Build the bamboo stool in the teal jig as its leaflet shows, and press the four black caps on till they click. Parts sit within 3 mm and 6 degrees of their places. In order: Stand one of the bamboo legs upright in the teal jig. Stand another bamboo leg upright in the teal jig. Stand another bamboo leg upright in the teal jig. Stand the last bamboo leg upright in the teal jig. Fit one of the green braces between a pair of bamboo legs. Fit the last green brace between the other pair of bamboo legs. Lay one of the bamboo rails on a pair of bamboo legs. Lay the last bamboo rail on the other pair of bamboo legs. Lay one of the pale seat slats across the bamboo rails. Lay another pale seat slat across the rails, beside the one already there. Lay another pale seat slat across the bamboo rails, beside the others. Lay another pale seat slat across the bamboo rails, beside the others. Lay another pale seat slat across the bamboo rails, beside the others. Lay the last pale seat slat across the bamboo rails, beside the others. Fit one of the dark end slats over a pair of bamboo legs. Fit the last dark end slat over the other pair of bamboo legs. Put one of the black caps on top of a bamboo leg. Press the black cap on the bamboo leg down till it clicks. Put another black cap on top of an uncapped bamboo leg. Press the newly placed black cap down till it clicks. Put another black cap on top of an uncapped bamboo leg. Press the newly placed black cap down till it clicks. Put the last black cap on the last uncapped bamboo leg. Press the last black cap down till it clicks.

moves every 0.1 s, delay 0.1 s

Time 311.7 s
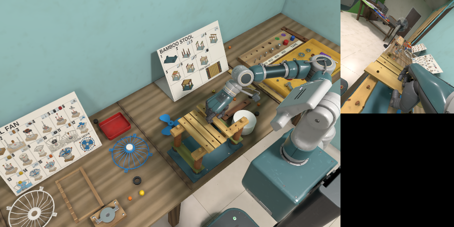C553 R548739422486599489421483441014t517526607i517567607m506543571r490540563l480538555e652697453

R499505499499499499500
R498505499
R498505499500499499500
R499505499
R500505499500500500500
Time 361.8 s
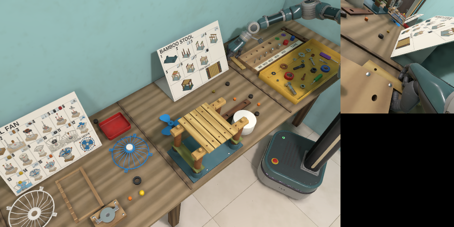C553 R601796582493600496414492450022t516522607i517573607m506543574r490540566l479539560e699720601

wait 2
Rt501504500i500497501
Rt501505500i500496501
Ri500495500
Ri501495500
Ri500497500
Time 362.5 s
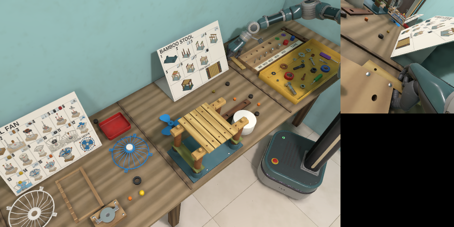C553 R601796582493600496414492450015t517526607i517569608m506543574r490540566l479539560e700720601

Rt499498499i500498499r500500499
Rt500501499i501496498m500500498r500500498l500500498
Rt500504498i501494497m500500497r500500497l501500497
Rm500500497r500500497
Rt501506498i501493498m500500497r500500497l501501497
Rm500500497r500500497
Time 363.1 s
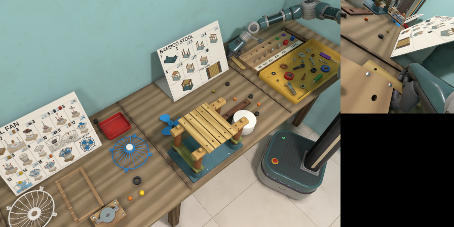C553 R601796582493600496414492450015t517526606i517567607m506543571r490540564l479539557e700720601

Rm500500497r500500497l500500498
Rm500500497r500500497l500500498
Rl501498499
hold
Rl501499500
hold
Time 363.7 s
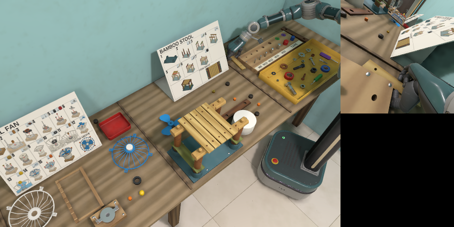C553 R601796582493600496414492450014t517526606i517567608m506543567r491540559l480538554e700720601

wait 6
R501496498
R501491498
R500481499
R500471499
R500459499
R501452497e503475508
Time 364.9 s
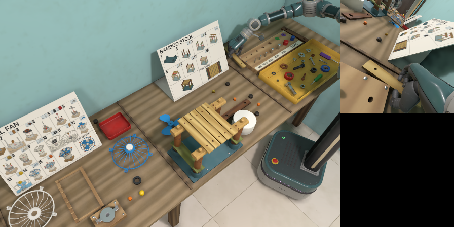C553 R601789582493600496414492450014t518526607i517567608m506543567r491540559l480538554e701716603

R501448493500499500500e502473507
R502448489499497500500e503475506
R503451481499495500500
R504453475498493501500
R504454470498492502500
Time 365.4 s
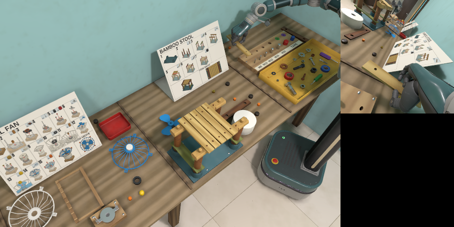C553 R602763578493600495416491447014t518526607i517567608m506543567r491540559l480538554e703703606

R505456468498491502500
R506459465498491502500e495485499
R506462462498491502500e493484498
R506469458497491502500
R507477454497491501500
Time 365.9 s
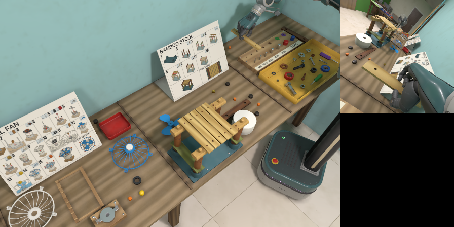C553 R604740560490599490426486434014t518526607i517567608m506543567r491540559l480538554e703694607

R508484450498491502500
R508489447498491502500e485496493
R508491446497491502500e482496491
R508491447497491502500
R508492452498492502500
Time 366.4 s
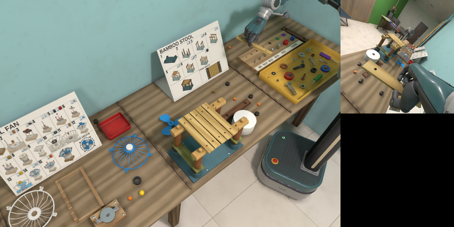C553 R607731534488598484439480424014t518526607i517567608m506543567r491540559l480538554e695691603

R507493460499493502500
R505496471499495501500
R503497481499497501500
R502498490
hold
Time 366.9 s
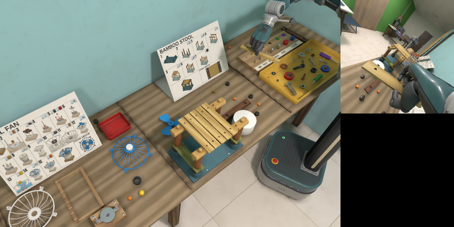C553 R610728515488597481448477418014t518526607i517567608m506543567r491540559l480538554e688690599

hold
hold
B500502499
B499507497
R500500498 B497515494
B496523491
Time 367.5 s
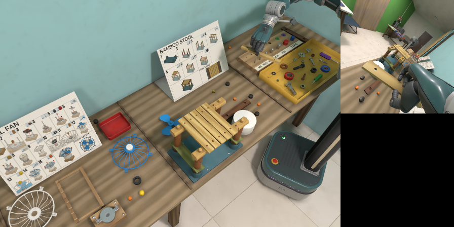C553 R610728514487597480448476418014t518526607i517567608m506543567r491540559l480538554e687690598

B495531487
B493539484
B492546481
B492551479
B491556477
